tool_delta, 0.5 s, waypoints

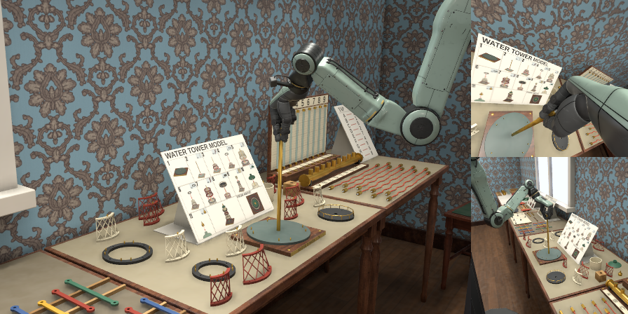R 141 266 1470, 3 100 0, -33 1 94, 0, tips 17 46 147, 32 54 148, 8 55 145, -13 52 67. Base. Camera 1348, 0 22 98, 100 -1 0

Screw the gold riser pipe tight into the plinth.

R500503501500502501517t503486502i499522502m499518504r500496510 B500500500
